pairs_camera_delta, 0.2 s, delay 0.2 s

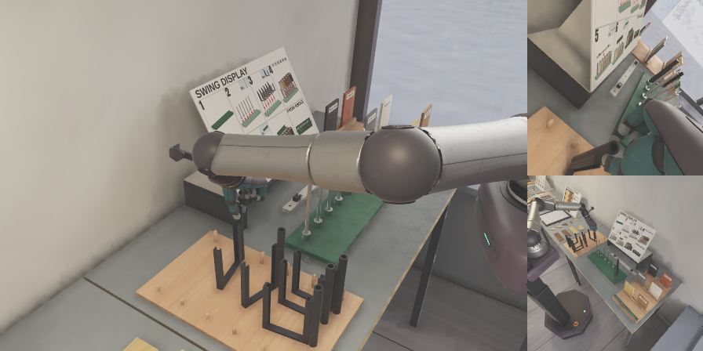R -51 77 1055, -1 84 54, 44 -48 76, 3, tips 15 34 124, 16 60 125, 7 44 64, -10 41 58, -21 41 52. Base. Camera 773, 1 -85 -53

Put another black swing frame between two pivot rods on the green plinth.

position x=+9 y=-82 z=-43 grip=-3 thumb thumb_x=+1 thumb_y=+8 thumb_z=-2 index index_x=+1 index_y=-8 index_z=-2 middle middle_x=+0 middle_y=+1 middle_z=-1 ring ring_x=-1 ring_y=+1 ring_z=-1 little little_x=+0 little_y=+0 little_z=+0 | base forward=+0 left=+0 turn_left=+0.0
